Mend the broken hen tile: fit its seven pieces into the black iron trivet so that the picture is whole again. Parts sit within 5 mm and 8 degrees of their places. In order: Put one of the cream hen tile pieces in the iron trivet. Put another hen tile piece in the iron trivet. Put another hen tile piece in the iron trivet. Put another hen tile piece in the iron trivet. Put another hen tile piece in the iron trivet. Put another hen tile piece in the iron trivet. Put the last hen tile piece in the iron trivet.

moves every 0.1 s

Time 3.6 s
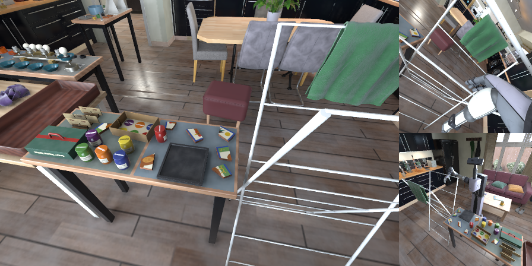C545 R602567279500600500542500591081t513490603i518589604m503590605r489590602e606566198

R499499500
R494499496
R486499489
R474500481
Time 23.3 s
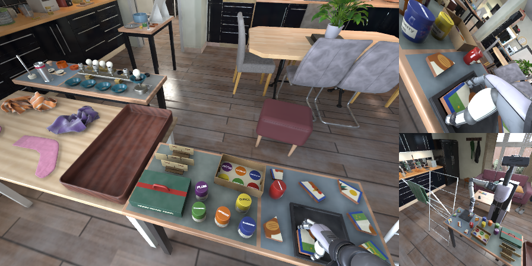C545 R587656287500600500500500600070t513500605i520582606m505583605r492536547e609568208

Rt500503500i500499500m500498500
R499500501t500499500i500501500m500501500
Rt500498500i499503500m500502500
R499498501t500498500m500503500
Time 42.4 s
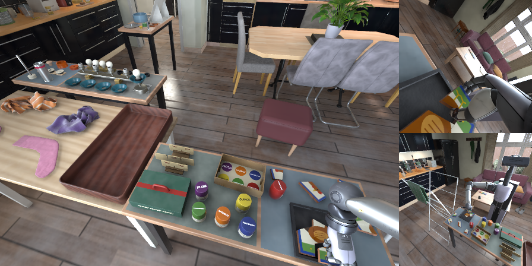C545 R597652277500600500491500400040t513512605i520565605m505563605r492536547e606567241

R498505500
R499505500
R499505500
R499505500
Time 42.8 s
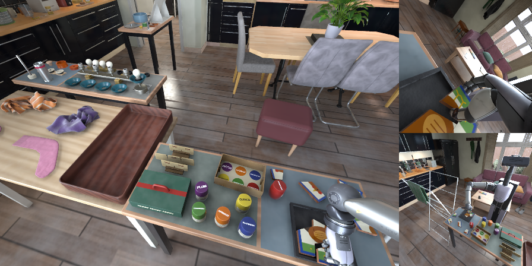C545 R597654277500600500491500400040t513512605i520565605m505563605r492536547e606568242

R499504500
R499503500
hold
hold
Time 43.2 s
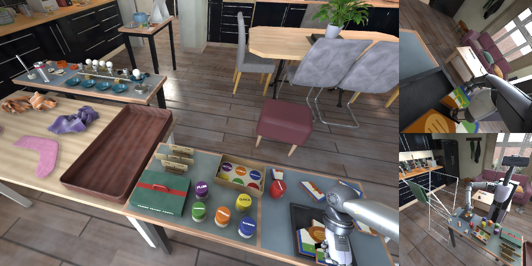C545 R597655277500600500491500400040t513512605i520565605m505563605r492536547e606568243

hold
R499500499t501511498i499494499m500495498
Rt500504500i500498500m500498500
R499501500t500499500i500501500m500501500
R498500500501500500500t500498500i500502500m500502500
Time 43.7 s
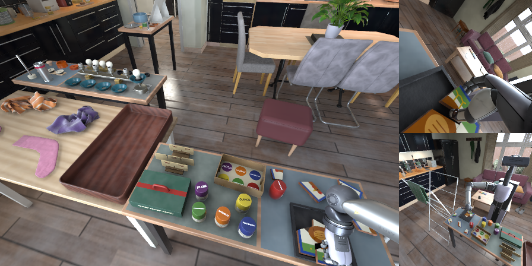C545 R597655277500600500491500400043t513510605i520566605m505564606r492536547e606569243

R498498500505500499500t500497500i500504500m500504500
R497496499510500499500t500497500i500504500m500504500
R496496499511500499500i500503500
R495496501510500499500t500499500i500501500m500503500r500499504
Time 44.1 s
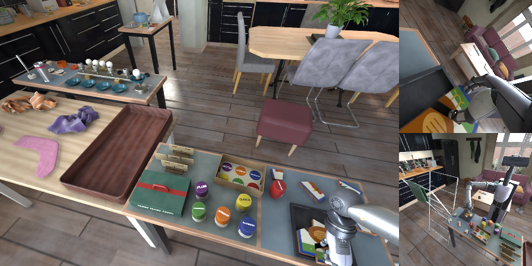C545 R596654278501600510491510401049t513507605i520570605m505568605r492536547e607568239

R496497503506500499500t500501500
R498498506r500499505
R500499508r500499505
R501500508
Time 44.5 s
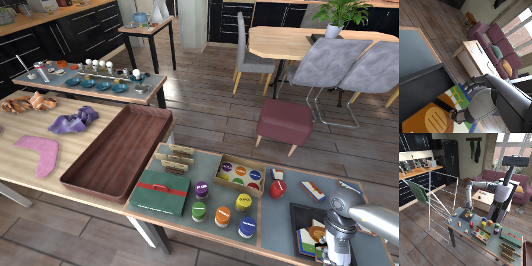C545 R596654280501599514491514401049t513508605i520570605m505570605r492534554e608567237

R501500507
R501499506
R500497504
R500495502498500500500
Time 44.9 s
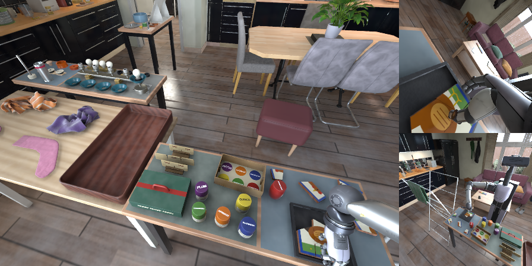C545 R596654281501599513491513401049t513508605i520570605m505570605r492534555e607567239

R499490501494500501500
R499486502491500501500
R499485502490500501500
R499487502491500500500
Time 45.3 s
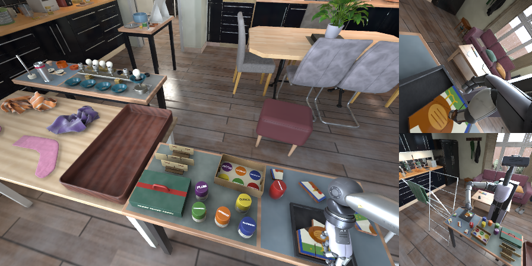C545 R596650282500600504491504400049t513508605i520570605m505570605r492534555e606566242

R499491501494500500500
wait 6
R499500499
hold
hold
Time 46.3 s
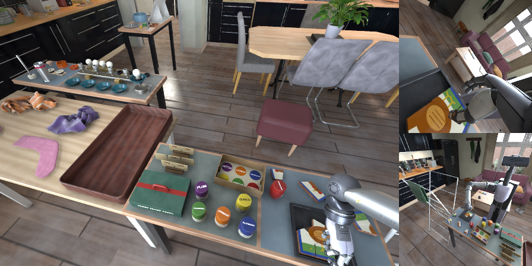C545 R596648282500600500491500400049t513508605i520570605m505570605r492534555e605566244

R498490503500498500500m500501500
R497480510500494500500
R494474524500485500500
R491474538500476500500e486492528
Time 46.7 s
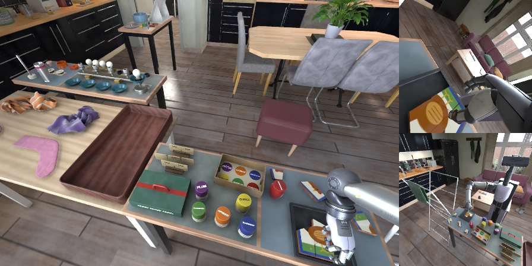C545 R596644285500600500497500400050t513508605i520570605m505570605r492534555e604564246

R489480551500469500500
R487486559500465500500
R486492563500464500500
R486495564500463499500
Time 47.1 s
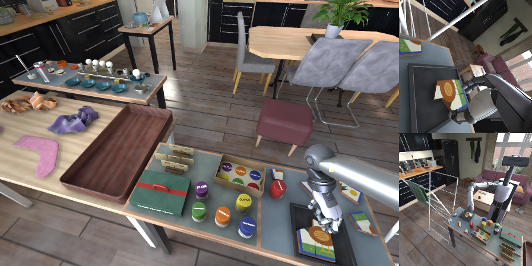C545 R592638303499600500535500406050t513508605i520570605m505570605r492534555e596562260

R486498564501463499500
R486500563501462500500
R486504563501462500500
R486508562501462500500
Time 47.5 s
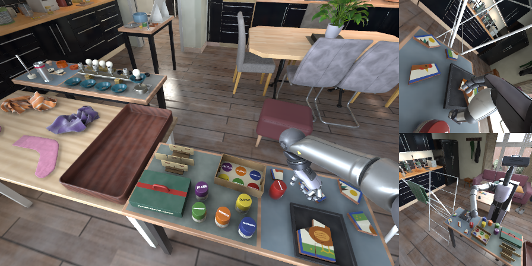C545 R588638324499600499571500430050t513508605i520570605m505570605r492534555e584564274

R487517560501463500500
R488526555501465500500
R491534543501472499500
R494537529501479499500
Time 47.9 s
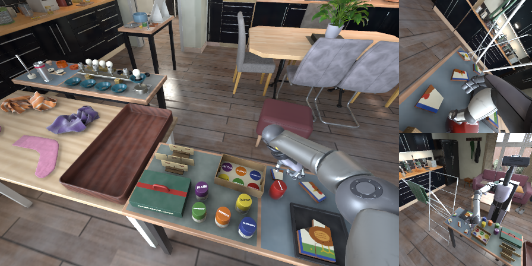C545 R584646343499600499593500463050t513508605i520570605m505570605r492534555e572573282

R497533516501488499500
R499526507501494500500
R500515502
R500507500
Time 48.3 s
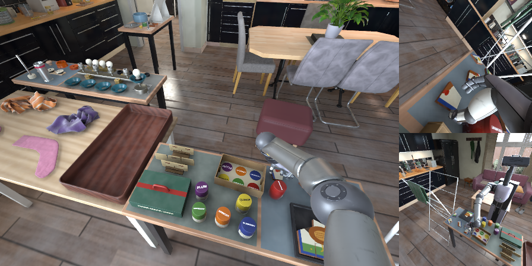C545 R584655347500600499596500474050t513508605i520570605m505570605r492534555e567581284

hold
R499500499
hold
hold
R499504499
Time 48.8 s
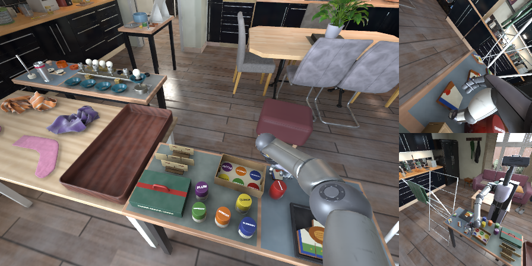C545 R584656347500600500597500474050t513508605i520570605m505570605r492534555e567581284

R499509500
R499512500
R499510500
hold
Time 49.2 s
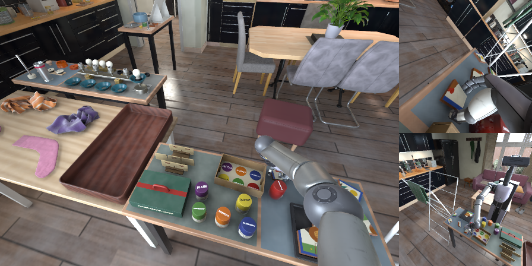C545 R584660348500600500596500474050t513508605i520570605m505570605r492534555e565584285

hold
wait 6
R500499499t500508500i500492500m500492500
Rt500502500i500499500m500499500
R500500499t500507499i500497499m500497499r500500499
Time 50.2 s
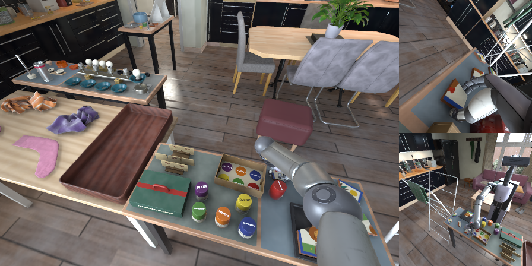C545 R584660347500600500596500474042t513512605i520566606m505566605r492534555e565584285

Rt500504500i500495500m500495500r500500501
Ri500495500m500495500
Rt500499500i500501500m500496500r500500501
Rt500501500i500499500m501500500
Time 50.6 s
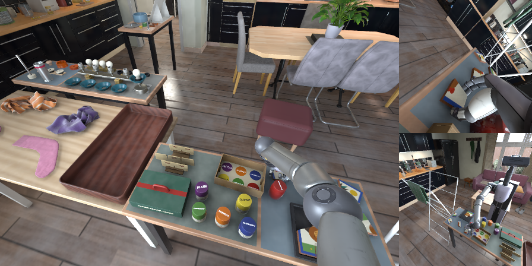C545 R584661347500600500596500474039t513513605i520565605m505563605r492534556e565585285

R499498500t500508499i500497499m500498499r500500499
R499493499t501514498i499493499m500495499r500500497
R500486498500501500500t501516497i499492499m499494498
R503479493500509499500t501514497m500494498
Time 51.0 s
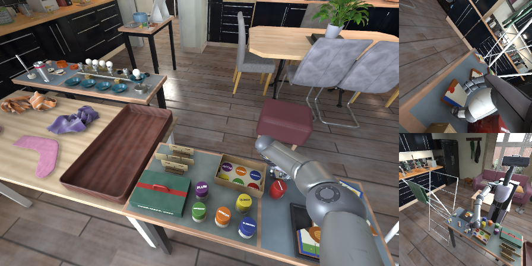C545 R584658347500600500596500473036t513516604i520565605m505563605r492534553e566583284

R506475487500519500500t501514497i500491499m500493498r500500498
R510476479500530500500r500500498
R515480473500538500500r500500498
R518486469500543500500
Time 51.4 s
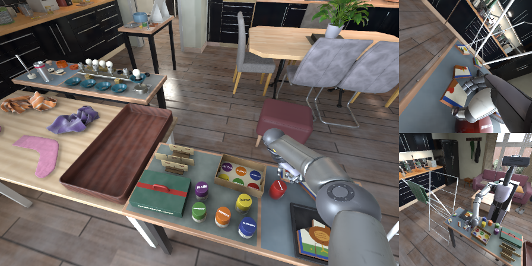C545 R588651340500600500581500442036t512515604i520564605m506563605r492534551e569580284

R518491467500545500500i499492499r500500498
R518494465500546500500
R518497465499546500500
R519498465499546500500r500501498
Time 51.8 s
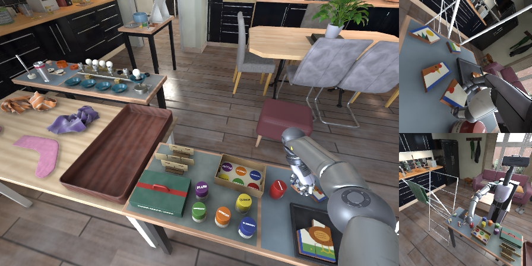C545 R595649329500600500540500408036t512515604i520564605m506563605r492534549e574581281

R519499465499545500500
R519499466500545499500
R518500466500544500500
R516500468499541500500t502514498r500501499
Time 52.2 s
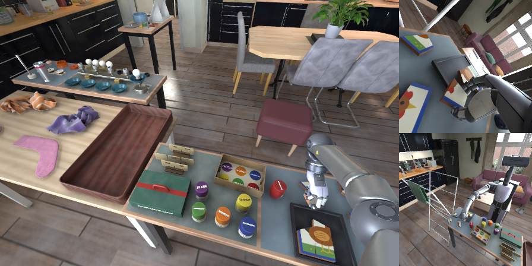C545 R601650318500600500489500401036t513515604i520564605m506563605r492535548e582582275

R514500472499536500500
R510502479499527500500
R507504486500519500500
R502504492500510500500
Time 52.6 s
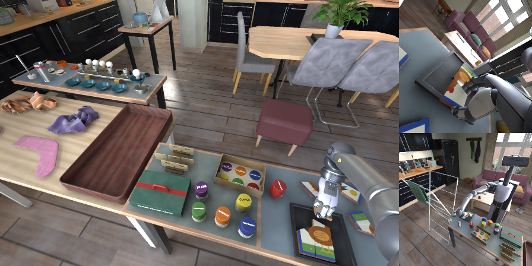C545 R605651311500600499460499408036t513515605i520564605m506562605r492536547e589583269

hold
hold
hold
hold
R499500501500502500500
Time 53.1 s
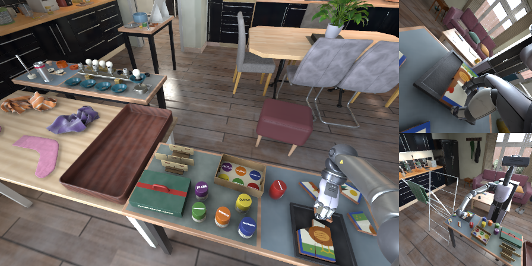C545 R605651311500600499457499410036t513515605i520564605m506562605r492536547e590583268

R498502501500503499500
R497503502501503499500
R498504501
R498504500500501500500
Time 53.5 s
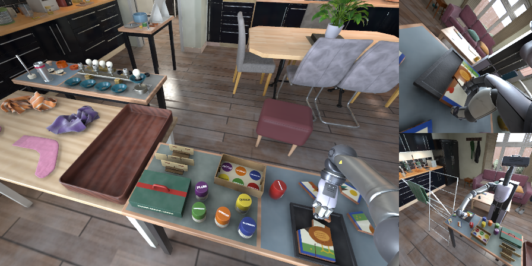C545 R605653311500600500454500411036t513515605i520564605m506562605r492536547e590584269

R499505499
R498504500
R498503500
hold
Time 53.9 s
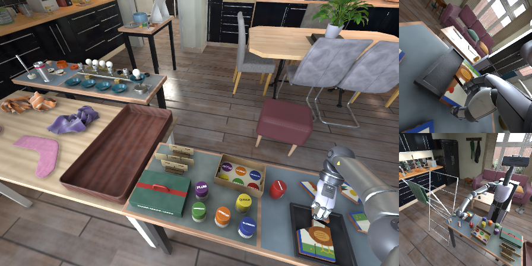C545 R605654311500600500454500411036t513515605i520564605m506562605r492536547e588585269

R499500499
hold
hold
Rt501508499i499496500m500497500
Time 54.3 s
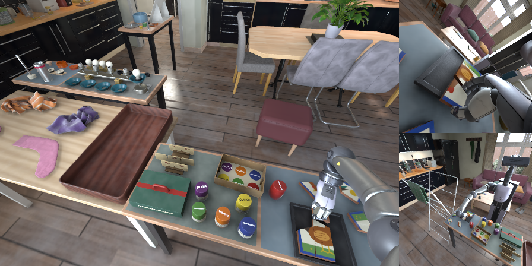C545 R605655311500600500454500411036t513515605i520564605m506562605r492536547e588585270

R499500500t500499500i500499500m500499500
Rt500498500i500501500m500501500
Rt500497500i500503500m500503500
R500498499498500501500t500497500i500504500m500504500
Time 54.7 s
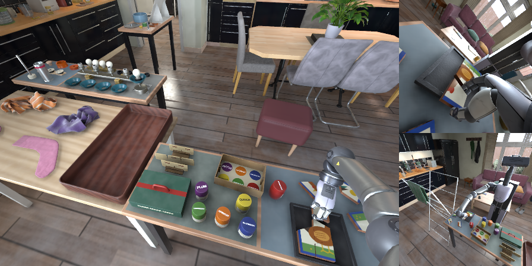C545 R605655311500600499454500411041t513512605i520566606m506564605r492536547e588586270

R501497499496500502500
R503496498495500503500i500501500r500499502
R503496497496500502500m500501500r500499504
R502497495496500502500r500500505
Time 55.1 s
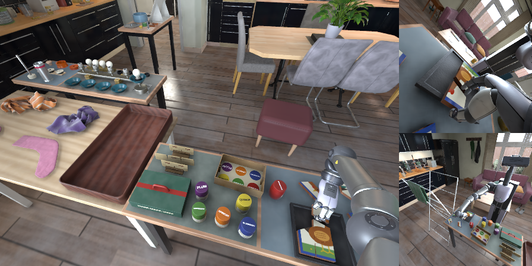C545 R606654310497600494454494412045t513510605i520568606m506567605r492535549e583589273

R500498493496500502500r500499505
R498499492496500502500t500501500m500501500r500499504
R497500491496500502500r500499503
R497500491r500500502
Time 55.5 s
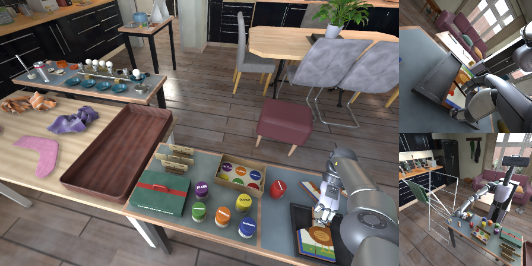C545 R606654308495599490454488412045t513511605i520568606m506568605r492534554e581591274

R497499493498500501500
R498498495
R498495497501500499500
R498490499505500497500
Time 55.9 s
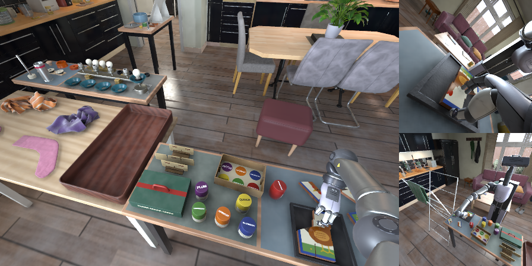C545 R605653306495599489454488412045t513511605i520568606m506568605r492534555e585589272

R498485499508500496500
R498484498509500496500
R498486498508500496500
R498491498
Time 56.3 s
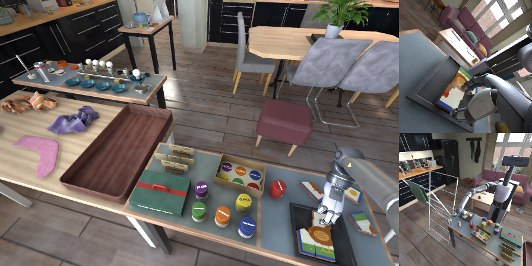C545 R605649306499600499454499411045t513511605i520568606m506568605r492534555e594581264

R498495499
hold
hold
hold
Re499496500
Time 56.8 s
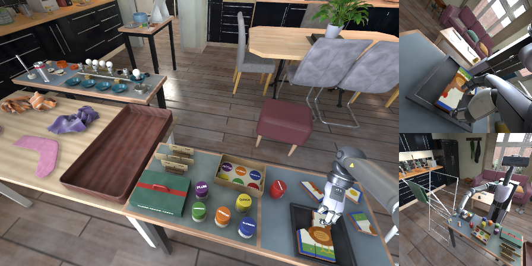C545 R605648306500600500454500411045t513511605i520568606m506568605r492534555e596579262

Re497491505
Re495485506
Re493483507
Re492483508
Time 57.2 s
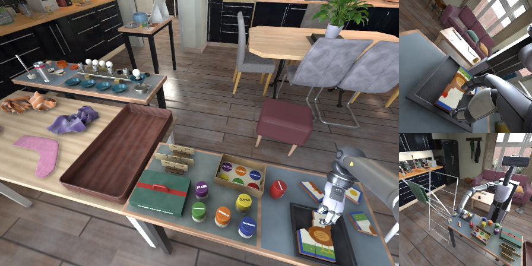C545 R605648306500600500454500411045t513511605i520568606m506568605r492534555e595576264

Re491483509
Re491483510
Re490482510
Re490482510
Re483475518
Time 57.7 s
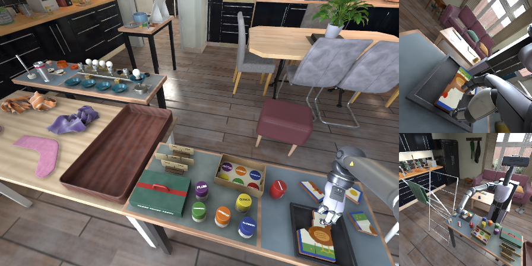C545 R605648306500600500454500411045t513511605i520568606m506568605r492534555e594575264

hold
hold
R501499500501501499500
hold
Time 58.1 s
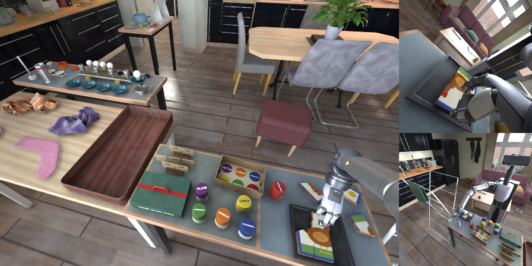C545 R605651306500600500454500411045t513511605i520568606m506568605r492534555e591572269

hold
R503498499500493500500t500491500i500508500m500509500
R508497499500485500500t500490500i500509500m500510500
R514496499500474500500
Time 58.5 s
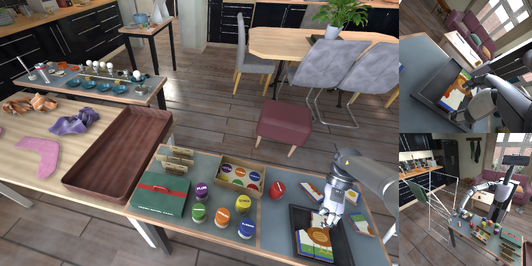C545 R607650306500600500462500407059t513504605i520575606m506576605r492534555e590571269

R520497498500467500500
R523497498500461500500
R525498498500458499500
R525498498500457499500
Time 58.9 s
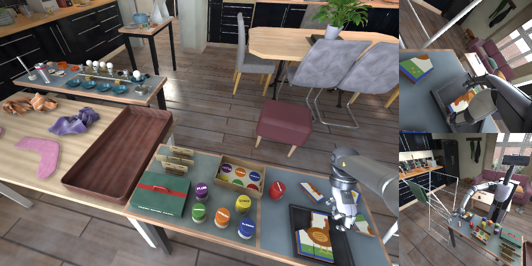C545 R614650306500600500500500400064t513501605i520577606m506578605r492534555e589569269

R526498497500456500500
R526498497500456500500
R526499497500456500500
R526500498500457500500
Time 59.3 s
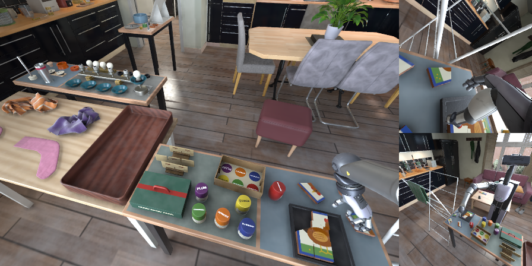C545 R623650305499600500549500413064t513501605i520577606m506578605r492534555e592564266

R526500498500457500500e509482483
R525501498500457500500e510484482
R525502497501456500500e511484480
R525505497501456500500e512489480
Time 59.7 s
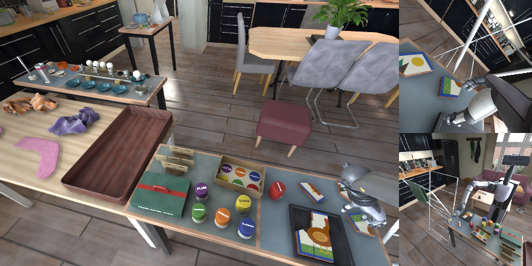C545 R633650304499600500586501448064t513501605i520577606m506578605r492534555e595558260

R525507497500457500500e513493477
R521511498500461500500
R517513498500466499500
R511515499501477499500
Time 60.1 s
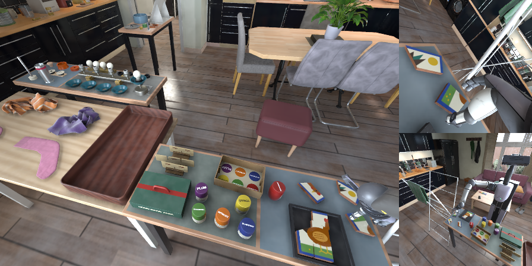C545 R640654304499600500600501493064t513501605i520577606m506578605r492534555e599557254

R506516499500486500500
R503512499
R501506499500498500500
hold
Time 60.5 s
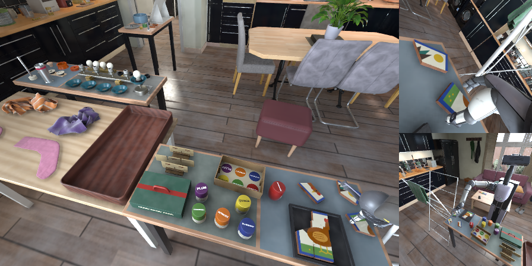C545 R642659303499600500600501505064t513501605i520577606m506578605r492534555e600560253

hold
hold
R499504500
R498509500
R498511500501500499500
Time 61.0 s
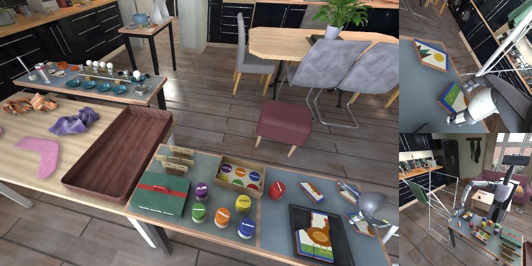C545 R642659303499600500600501505064t513501605i520577606m506578605r492534555e600561254

R499509501
R499506500
hold
hold
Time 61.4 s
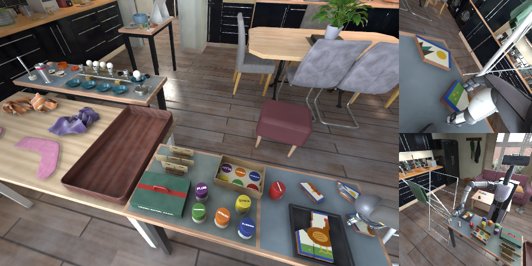C545 R642663303500600501600500505064t513501605i520577606m506578605r492534555e600563255

hold
Rt500503500i500497500m500496500
R498500500t500511500i500490500m500488500
Ri500490500
Rt500510500i500491500m500495500
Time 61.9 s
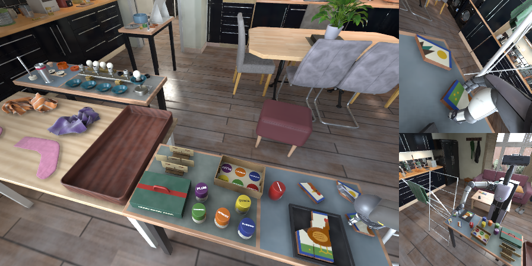C545 R642663303500600501600500505048t513508605i520569606m506568605r492534555e600563255

R499499500t500498500i500501500
Rt500504500i499499500m500498500
Rt500510499i499496499m499494499r500500498
R499498499t501515498i499493499m499493498
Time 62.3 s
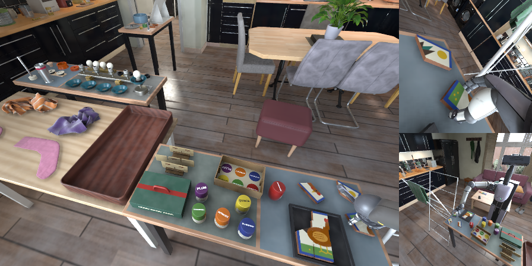C545 R642663304500600501600500505047t513509605i520569605m505568605r492534554e600563255

R499493499r500500497
R498487499500498500500t501515498i500492499m500491498
R496481497500491500500r500500498
R494478495500481500500r500500498
